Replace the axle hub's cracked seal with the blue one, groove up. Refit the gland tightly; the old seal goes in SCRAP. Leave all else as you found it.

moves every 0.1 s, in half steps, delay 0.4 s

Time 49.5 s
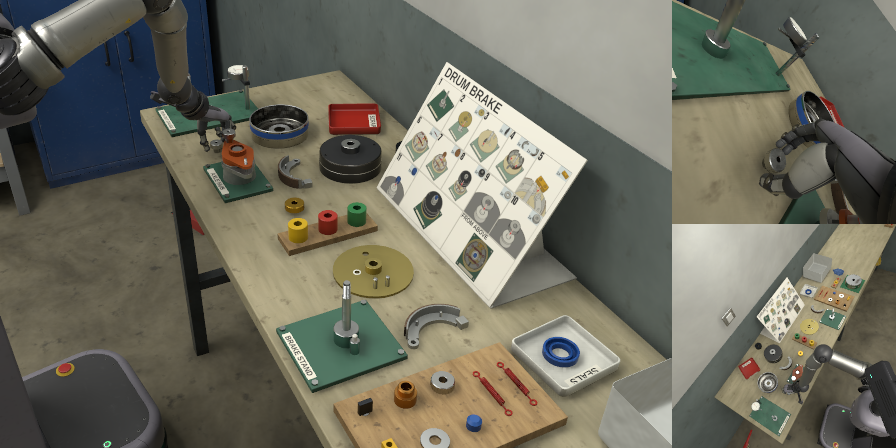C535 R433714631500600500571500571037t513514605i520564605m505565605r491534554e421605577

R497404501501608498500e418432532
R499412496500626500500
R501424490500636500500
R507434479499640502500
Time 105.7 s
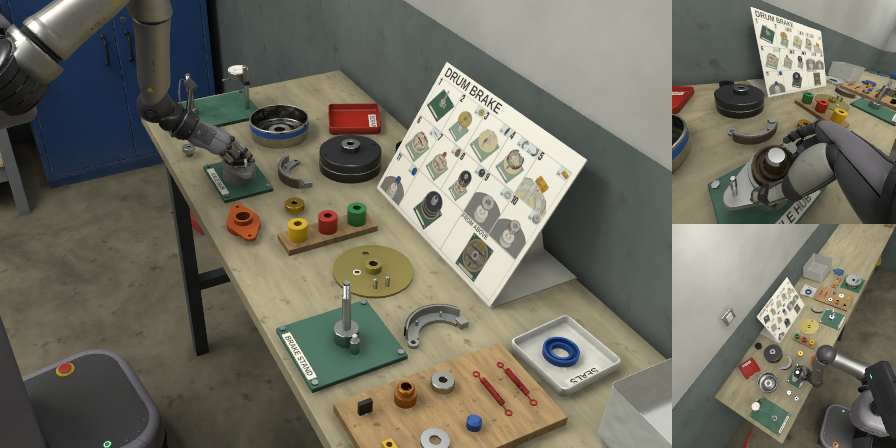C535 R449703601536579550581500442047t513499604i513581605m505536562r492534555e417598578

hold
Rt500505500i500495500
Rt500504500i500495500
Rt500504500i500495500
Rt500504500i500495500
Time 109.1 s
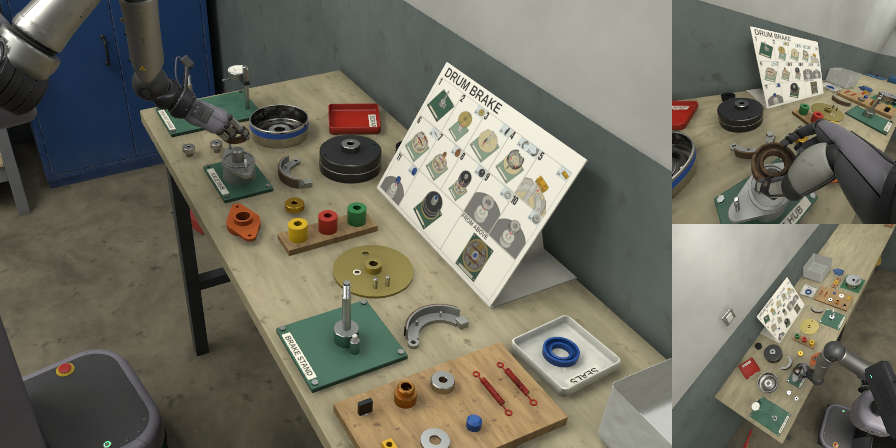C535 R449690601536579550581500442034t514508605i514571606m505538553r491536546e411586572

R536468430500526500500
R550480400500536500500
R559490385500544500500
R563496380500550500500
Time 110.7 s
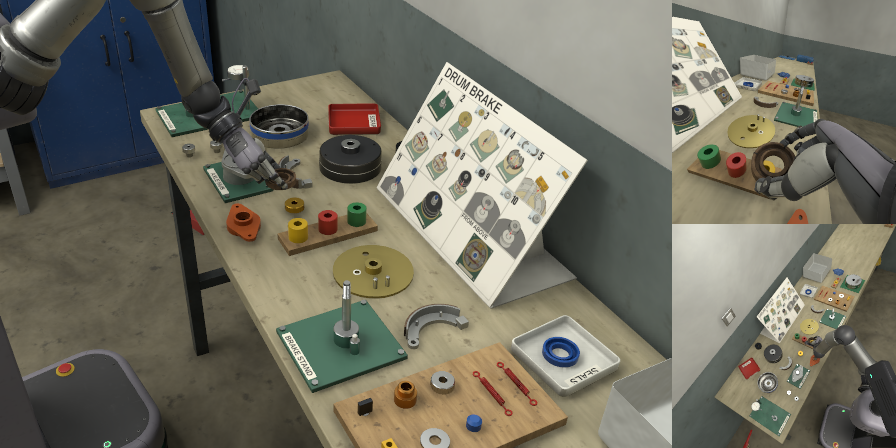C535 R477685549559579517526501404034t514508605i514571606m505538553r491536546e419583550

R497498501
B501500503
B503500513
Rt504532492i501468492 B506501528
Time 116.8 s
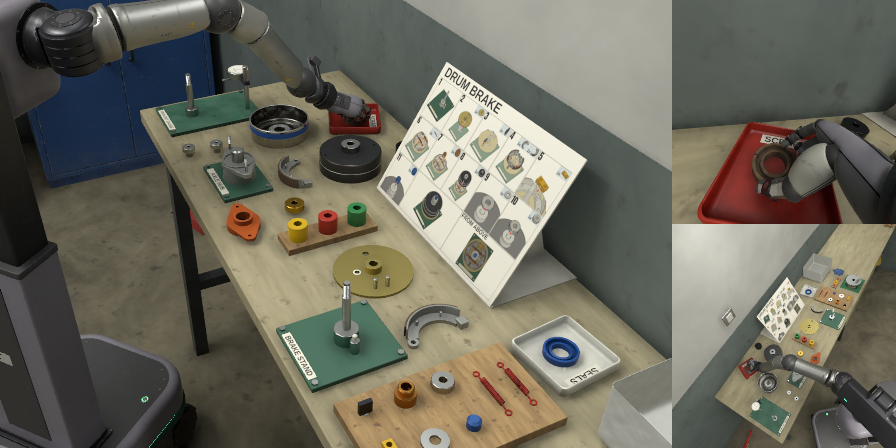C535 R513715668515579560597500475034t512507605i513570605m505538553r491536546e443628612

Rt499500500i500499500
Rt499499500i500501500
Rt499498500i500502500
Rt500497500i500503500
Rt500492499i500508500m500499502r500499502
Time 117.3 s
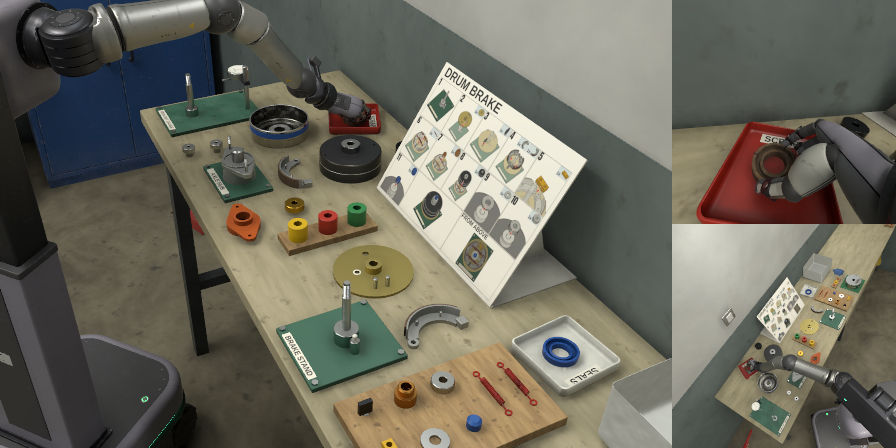C535 R513715668515579560597500475035t513506604i513571605m505538553r491536546e443629612

Rt501492500i500509500m500500505r501498505
Rt501495500i500505500m500500506r501498505
Rt500499500m500500505r500499505
Rm500500504r500500504
R498490499m500500503r500500503
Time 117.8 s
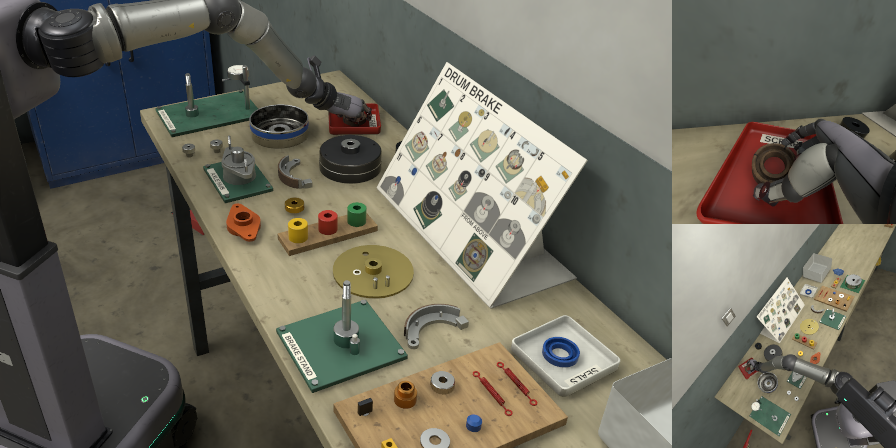C535 R513715668515579560597500475045t512500604i513578605m505537554r491535547e443628612

R498474499r500500502
R497446501500502500500
R496410501500506500500m500500501
R492382498498516499500
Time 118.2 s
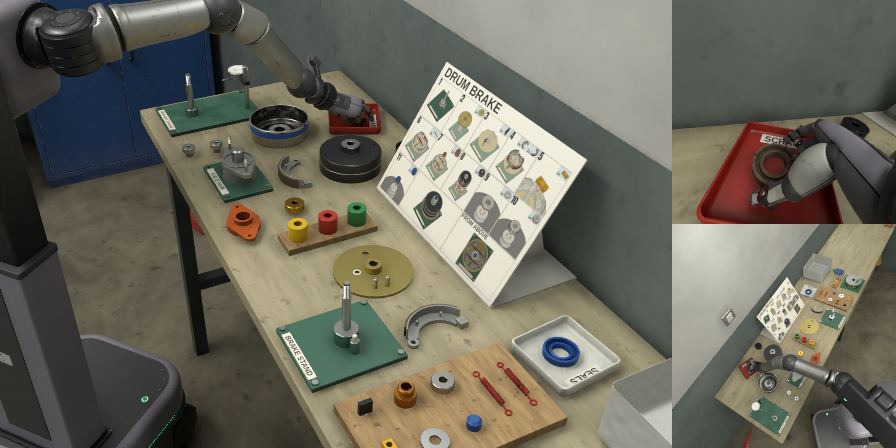C535 R513715668515579560597500475049t513497604i513581605m505537560r492534554e443628612

R489366490498528499500
R479372468498540499500
R466392436501548498500
R451426404501554498500
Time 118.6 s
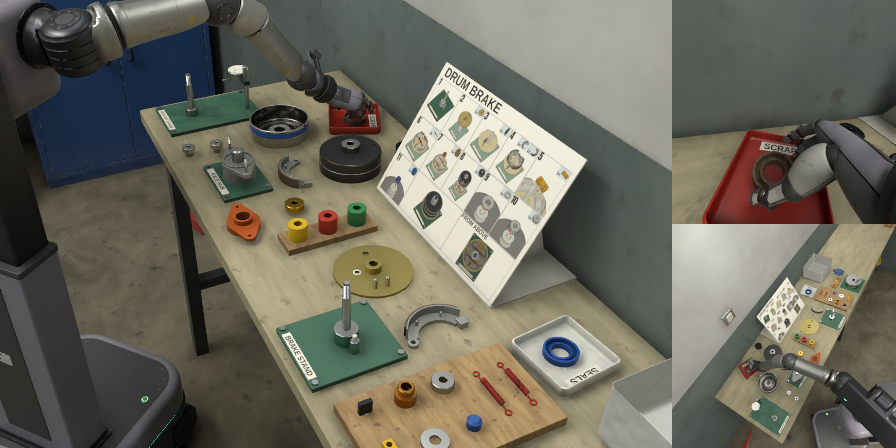C535 R513707668516579560596501473049t512497604i513581605m505537562r492534555e442618613

R440460381500558500500
R434484373500560500500
R430494372498562499500
R430498372498560499500
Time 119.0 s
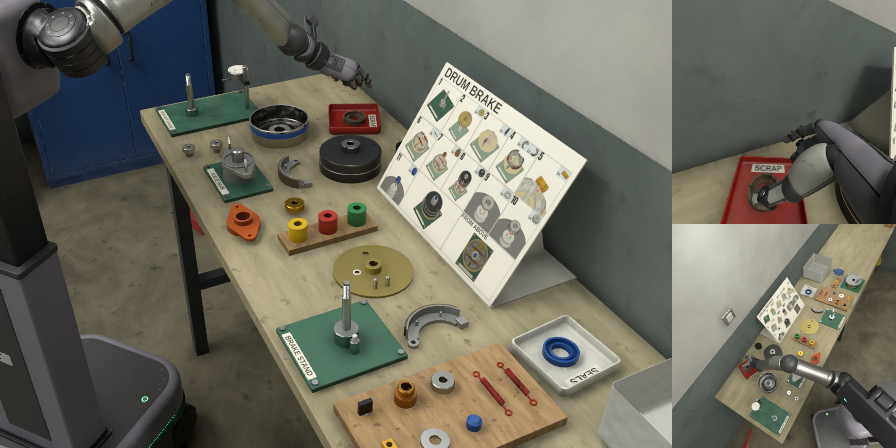C535 R509686660530579554587500451049t512497604i513581605m505537562r492534555e431600617

R430500372498558499500
R433500371500554500500
R434500373500548500500
R442500388499538502500
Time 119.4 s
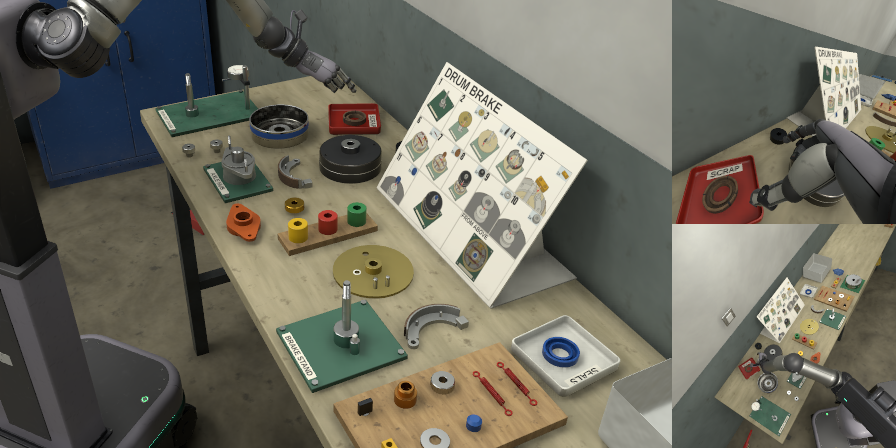C535 R500684642545578543569500428049t512497604i513581605m505537562r492534555e426591615

R455500414497526501500
R469500446498516499500
R482500471
R491500489500504500500
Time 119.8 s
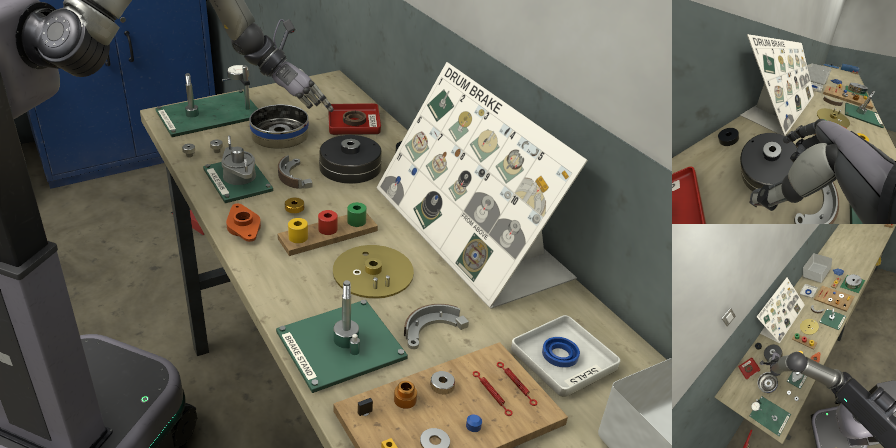C535 R491684622555578529546500411049t512497604i513581605m505537562r492534555e424585611

hold
hold
hold
hold
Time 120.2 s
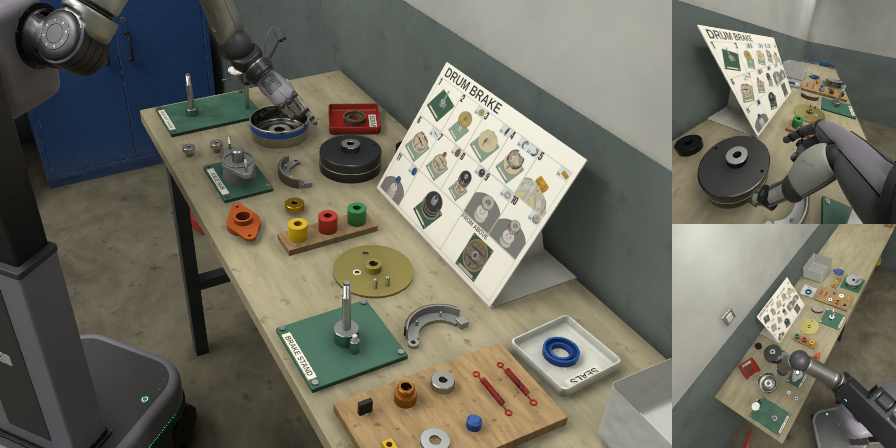C535 R486684612557579523537500407049t512497604i513581605m505537562r492534555e423584610

B498497499
B494491498
B488483497
B483477495
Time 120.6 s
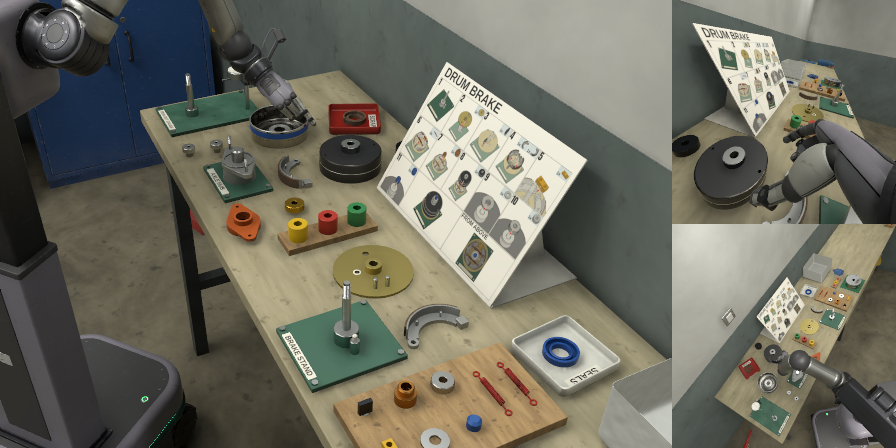C535 R486684612557579523537500407049t512497604i513581605m505537562r492534555e423584610

B479470493
B475465492
B471459491
B467455490
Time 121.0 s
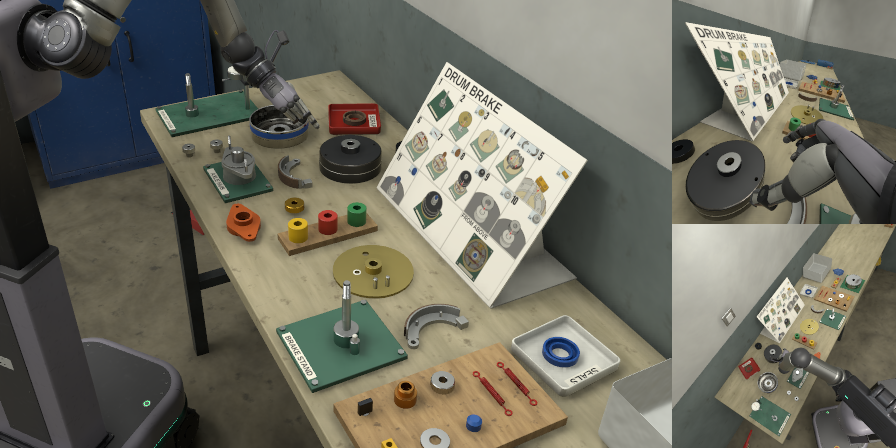C535 R489684605557579522536500407049t512497604i513581605m505537562r492534555e427584603

B464450489
B461446488
B459443487
B458441487
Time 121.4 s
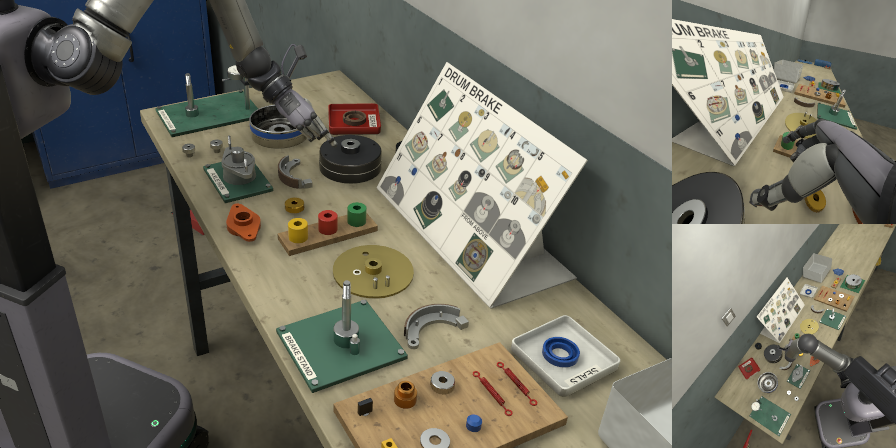C535 R500684584558579521534500406049t512497604i513581605m505537562r492534555e438584584

B457439487
B456439486
B456439486
B456440486
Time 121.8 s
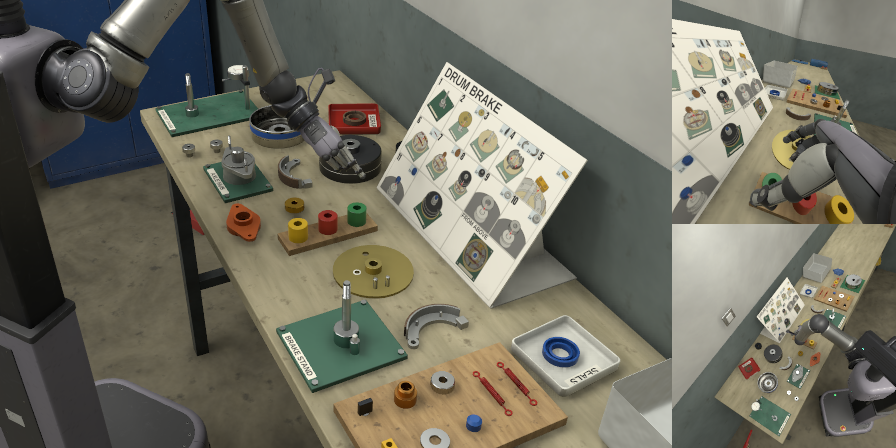C535 R515684554559579519530500405049t512497604i513581605m505537562r492534555e452584556

B457441487
B459443488
B462446488
B465450489
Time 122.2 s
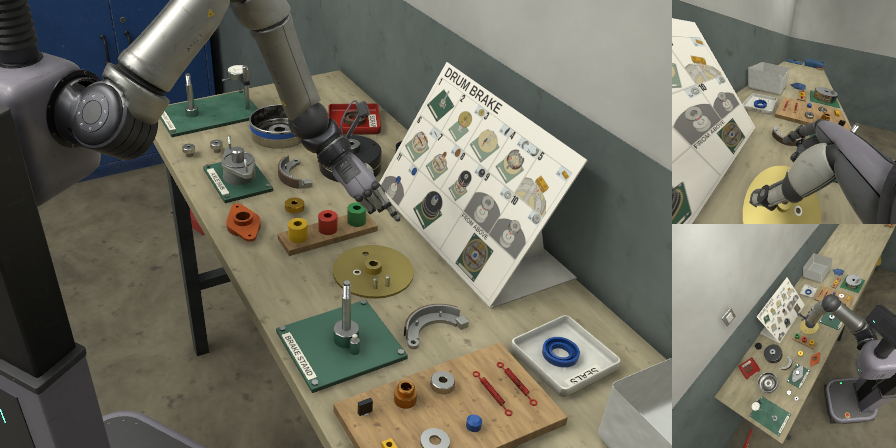C535 R529684520559579516527500404049t512497604i513581605m505537562r492534555e467584525

B468455490
B471460491
B475466492
B480471494
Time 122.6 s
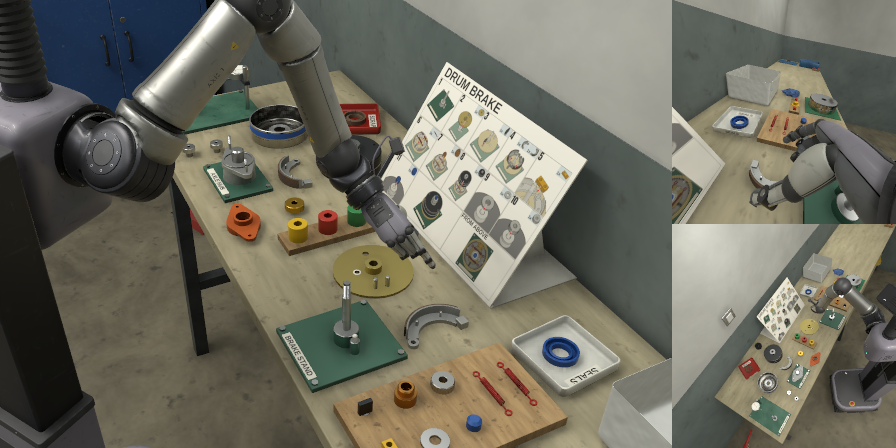C535 R541684490560579515523500403049t512497604i513581605m505537562r492534555e479584497

B484477495
B489484496
B494492498
hold
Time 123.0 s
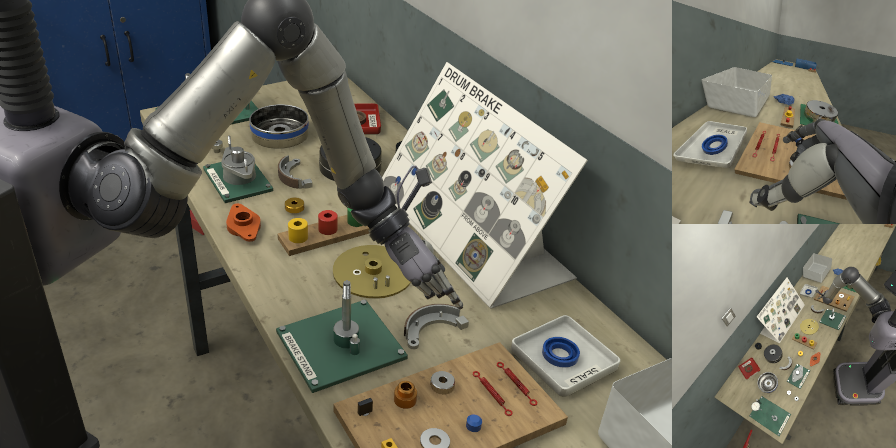C535 R548684469560579513521500402049t512497604i513581605m505537562r492534555e486584478

hold
hold
hold
hold
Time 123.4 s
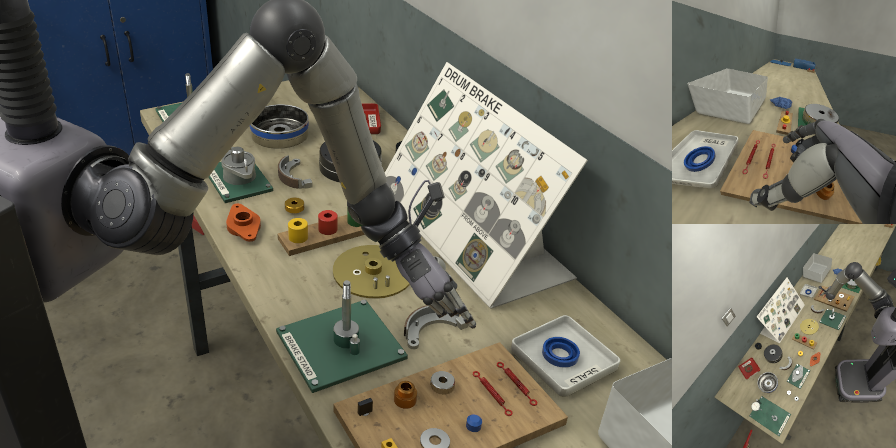C535 R551684463560579513521500402049t512497604i513581605m505537562r492534555e489584473

hold
hold
hold
R514498502
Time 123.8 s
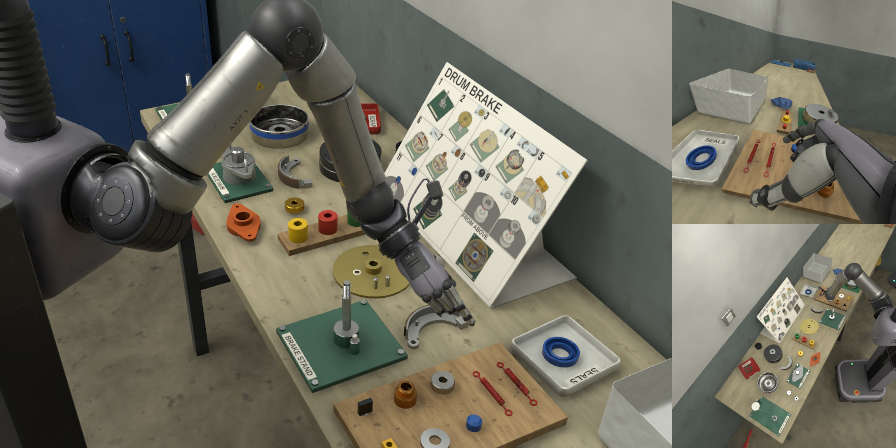C535 R551684464560579513520500402049t512497604i513581605m505537562r492534555e489584473

R536498506
R575498510
R606500516
R631498518
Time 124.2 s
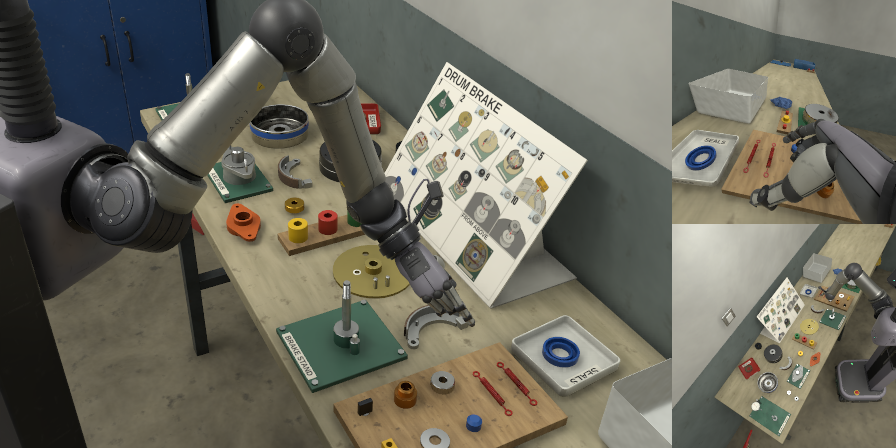C535 R551684464560579513521500402049t512497604i513581605m505537562r492534555e489584473

R641502521
R641514521
R631532518
R599568512
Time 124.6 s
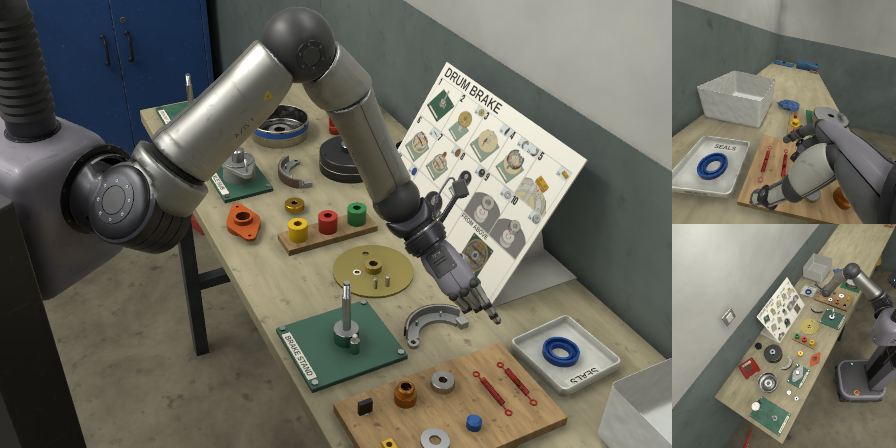C535 R565684466560579513520500402049t512497604i513581605m505537562r492534555e495589471

R565594507
R531598502
R510578501
R500548500
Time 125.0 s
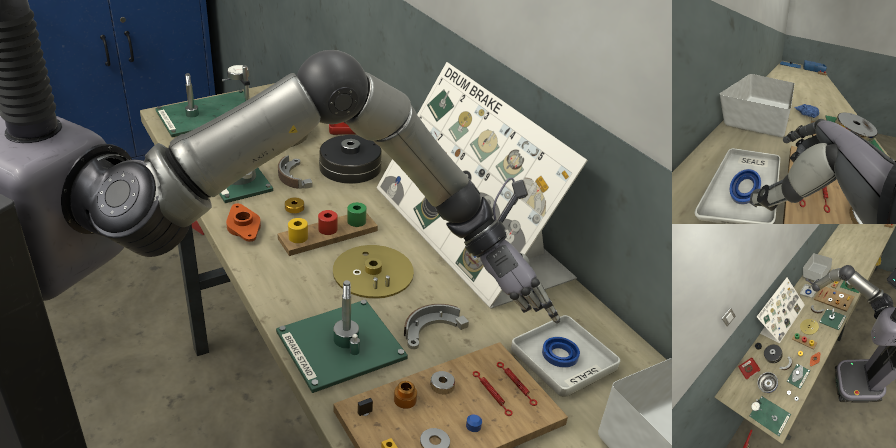C535 R587689469560579512520500402049t512497604i513581605m505537562r492534555e505604468

hold
hold
hold
hold
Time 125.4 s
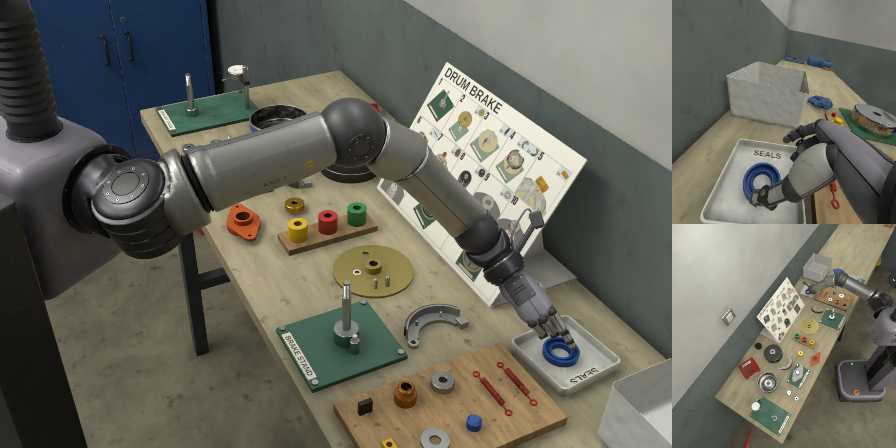C535 R591703469560579512520500402049t512497604i513581605m505537562r492534555e508618470

R501508503t500501500
R504522506
R510540509
R511550510
R508550509
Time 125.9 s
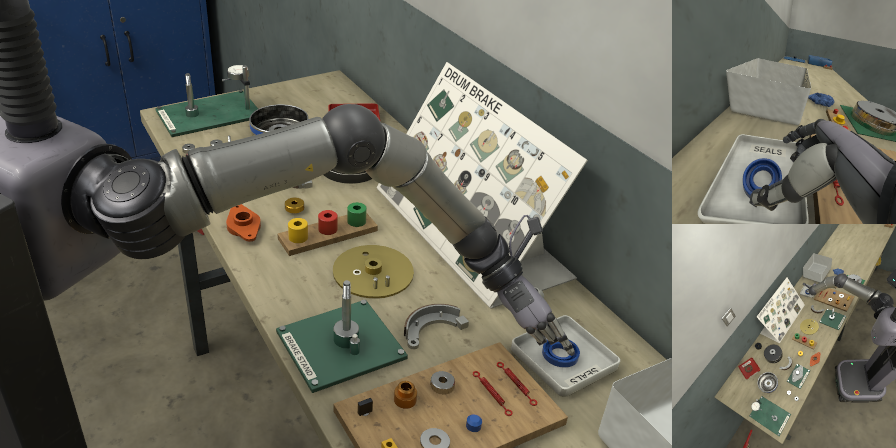C535 R591704470560579513520500402049t512497604i513581605m505537562r492534555e508619470

R505544504
R499528502
hold
hold
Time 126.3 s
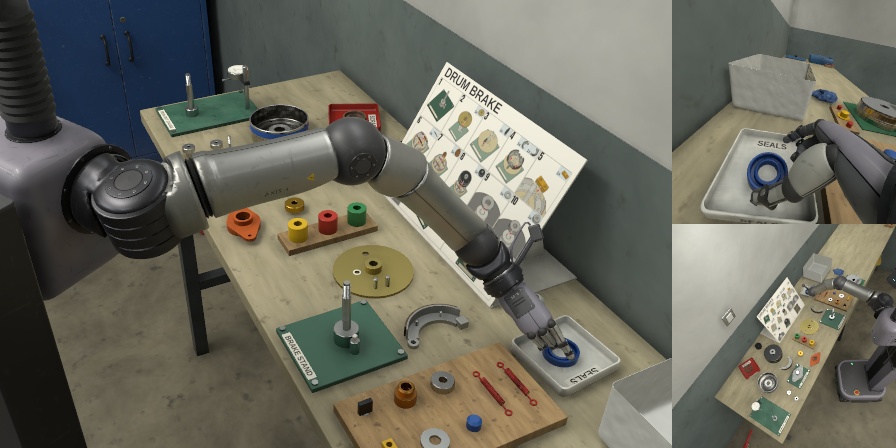C535 R593710471560579512520500402048t512498604i513581605m505537562r492534555e509628471

hold
R498498499
hold
Rt500506500i499495500
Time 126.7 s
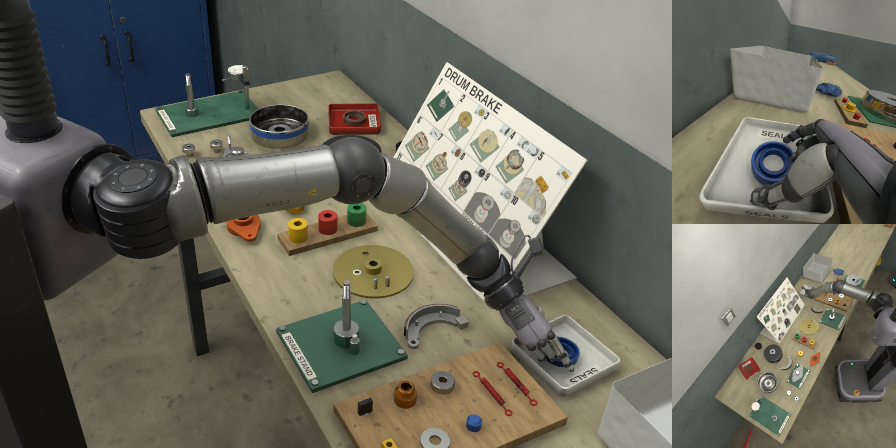C535 R594715471560579512520500402048t513498604i513581605m505537562r492534555e509632471

hold
Rt500506500i500495500
Rt500506500i500496500
Rt500505500i500496500
Rt500505500i500495500
Rt500501500i500498500
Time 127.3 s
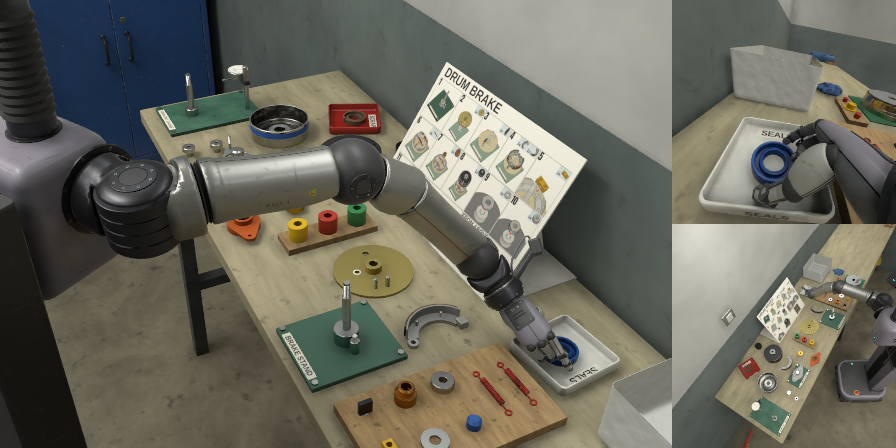C535 R594715471560579513520500402041t513503604i512577605m505537562r492534555e509632471

Rt501505500i501494500m500500499r500500499
Rt501510500i501490500m500500497r500500497
Rt501511500i501489500
Rt500513499i500488499m500500497
Rm500500497r500500498
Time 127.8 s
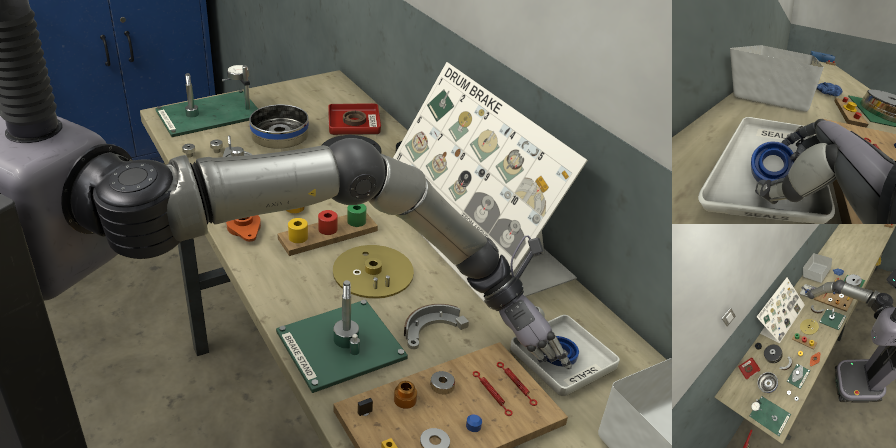C535 R594715471560579513520500402036t513507604i512573605m505537562r492534555e509632471

Ri501488499r500500498
Rm500500497r500500498
hold
Rm500500498r500501498
Rm500500498
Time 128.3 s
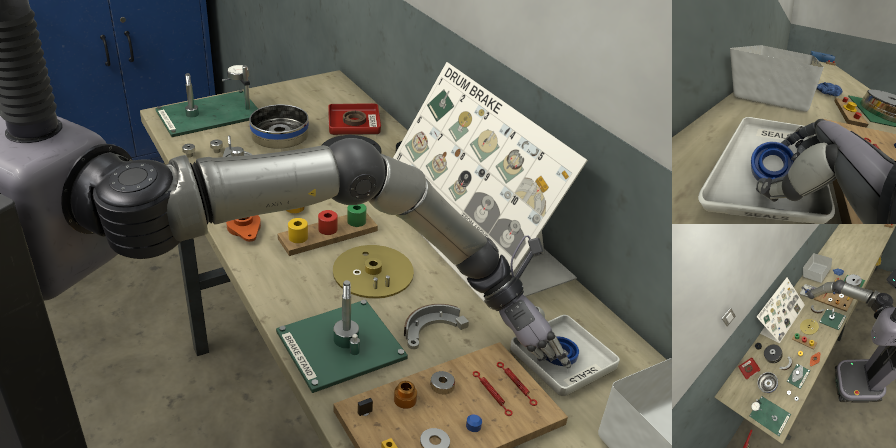C535 R594715471560579513520500402032t513509604i512571605m505537557r492534551e509632471

hold
R497488501m500501498r500501498
R498472499
R498440499500498500500e498444499
R498404499500494500500
R493376502500486500500
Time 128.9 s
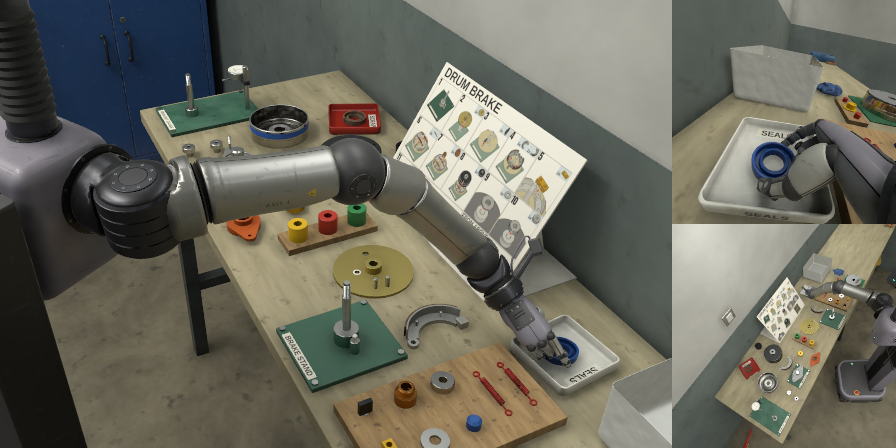C535 R594715471560579513520500402032t512510604i513571605m505537554r492535548e509632471

R483360507500480500500
R460372519500474500500
R430400540500470500500
R402436556500466500500
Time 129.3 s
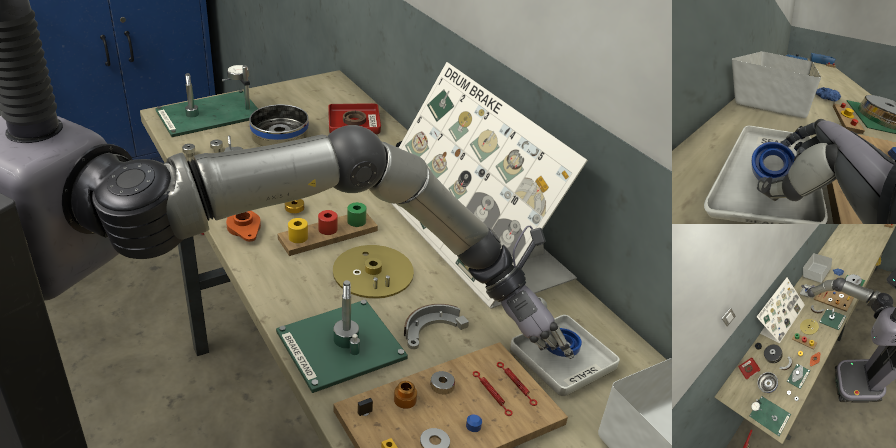C535 R594703472560579515523500403032t512510604i513571605m505538553r492536547e509620470

R385466569500462500500e434416541
R376486575500460500500e435434544
R372496576500460500500e442446536
R372500576500458500500
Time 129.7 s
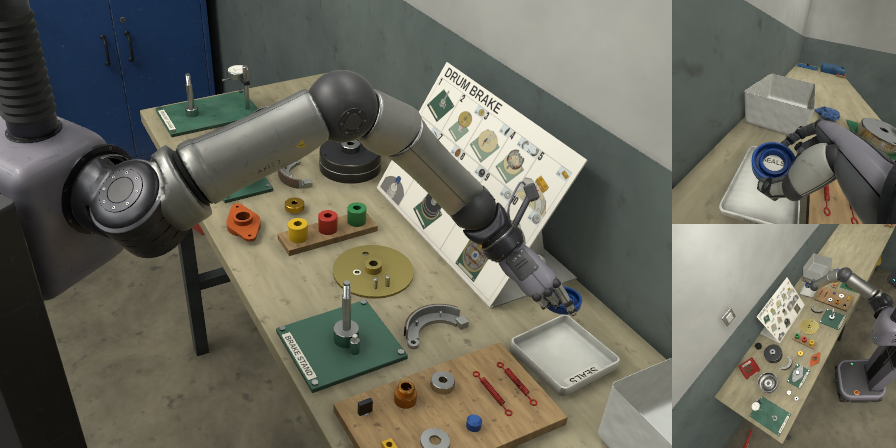C535 R587687476557579523536500407032t512510604i513571605m505538553r492536547e502599469

R372500576500458500500
R373498578500456500500
R373498578500456500500
R373498580500456500500
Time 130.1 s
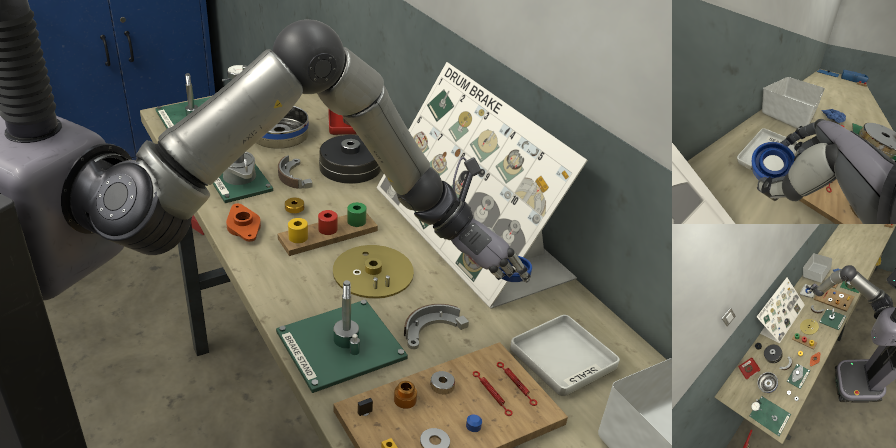C535 R568684488551579534556500417032t512510604i513571605m505538553r492536547e492589475

R373498578500456500500
R375498579499458502500
R375498579499460502500
R375498581499462502500
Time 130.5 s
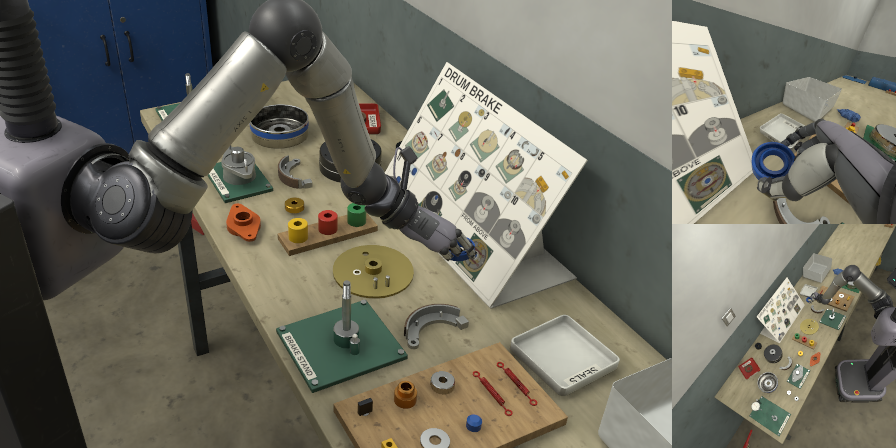C535 R547684501542579546574500433032t512510604i513571605m505538553r492536547e486584477

R373500580500464500500t502511499r500501500
R373500580500466500500
R376500577500470500500
R389498569500476500500
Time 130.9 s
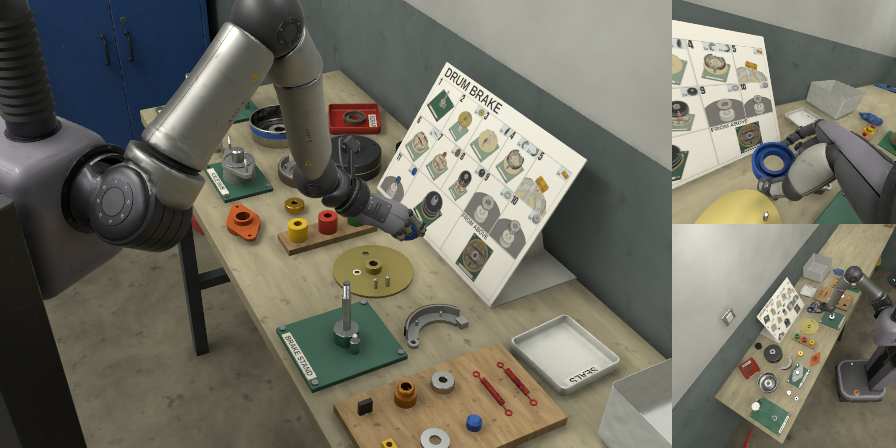C535 R527684514530579554587500451032t512510604i513571605m505538553r492536547e480581480

R413498554500482500500
R442500536
hold
R487500508
